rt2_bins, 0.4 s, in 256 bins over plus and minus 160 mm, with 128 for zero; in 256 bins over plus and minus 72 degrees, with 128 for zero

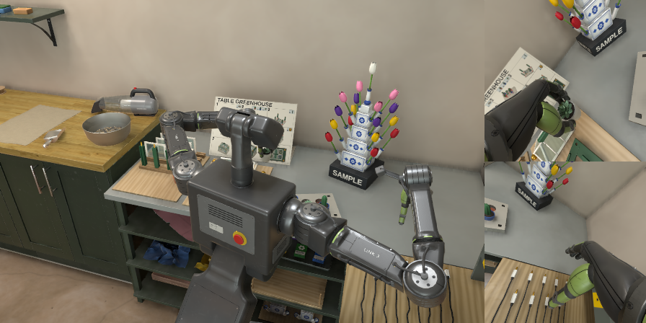R 333 -419 254, 0 0 -100, 100 0 0, 96, tips 15 -12 123, 21 106 124, 4 106 125, -13 107 122, -28 104 102. L 521 203 182, 0 0 -100, -99 15 0, 38, tips 15 -19 124, 24 -72 125, 6 -72 125, -10 -42 56, -22 -41 51. Base. Camera -782 -531 1065, 71 47 -53, 54 -84 -1

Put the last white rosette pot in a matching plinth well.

0 128 128 128 128 128 128 0 128 128 128 128 128 128 128 128 128 128 128 128 128 128 128 120 52 121 128 128 128 194 128 128 128 128 128 128 128 128 128 128 128 128 128 128 128 128 128 128
